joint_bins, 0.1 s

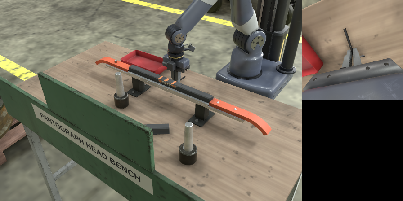R joints 30 27 107 0 47 150, 371 -178 12, -1 0 -100, 0 100 0, 7. Torso joints 443. Base. Camera 1292 498 744, -60 -54 -59, -64 76 -5

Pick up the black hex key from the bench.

128 128 128 128 128 128 1 128 128 128 128
